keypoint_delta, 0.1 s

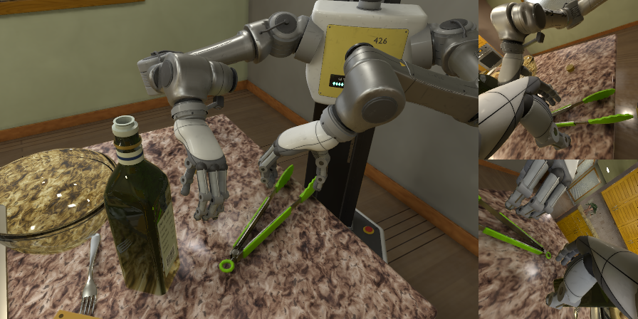R -73 449 523, -23 95 -22, 57 -5 -82, 71, tips 12 8 134, 25 95 135, 6 94 135, -11 95 131. L 112 435 572, 3 100 6, 96 -1 -29, 71, tips 11 -7 134, 25 -95 136, 6 -95 136, -11 -95 131. Camera 540, 0 56 83, 100 -1 0

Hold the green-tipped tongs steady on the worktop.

R506510475491498492506498492t500500500i500500500m500499500r500500500 L482514500495501489504498513t500500500i499499500m500500499r500500500
